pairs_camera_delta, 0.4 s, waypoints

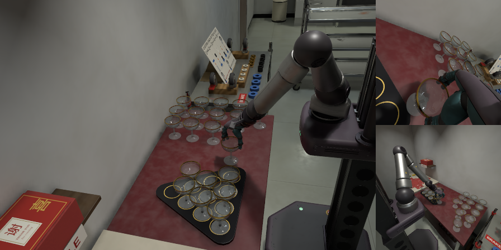R 195 74 1345, 10 82 56, -62 -39 69, 73, tips 15 5 125, 24 95 126, 6 90 125, -10 43 56, -22 42 51. Base. Camera 960, -9 -83 -56

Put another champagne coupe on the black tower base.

position x=-69 y=+39 z=-51 rotation rx=-2.2 ry=-16.8 rz=-11.3 grip=-15 thumb thumb_x=+1 thumb_y=+18 thumb_z=-1 index index_x=-1 index_y=-7 index_z=+1 middle middle_x=+0 middle_y=-10 middle_z=-1 ring ring_x=+0 ring_y=+0 ring_z=+0 little little_x=+1 little_y=-1 little_z=+1
